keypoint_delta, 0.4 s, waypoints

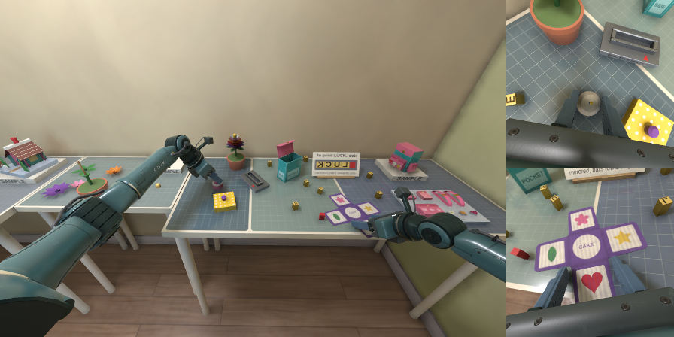R 358 478 414, -21 68 70, 96 0 29, 68. L -142 453 608, 45 84 31, 57 0 -82, 34. Base. Camera 1203, 0 56 83, 100 0 0

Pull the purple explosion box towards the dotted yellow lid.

R501509502508502500488502496 L501504501493499510508499489 B500500500
